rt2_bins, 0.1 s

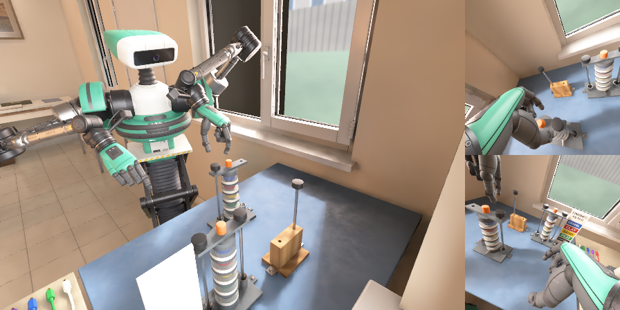R 415 -87 234, -10 31 -94, 94 34 1, 49, tips 15 3 124, 15 90 125, 6 44 75, -10 40 66, -22 39 59. L 454 144 307, 6 -7 -100, -66 -75 1, 27, tips 15 -17 124, 15 -76 125, 6 -44 74, -10 -40 66, -21 -39 60. Base. Camera 1095 -56 583, -85 33 -41, 38 92 -5

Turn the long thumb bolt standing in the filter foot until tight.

0 128 128 128 128 128 128 126 128 128 128 128 128 128 128 128 128 128 128 128 128 128 128 128 124 125 131 132 136 182 128 128 128 128 128 128 128 128 128 128 128 128 128 128 128 128 128 128
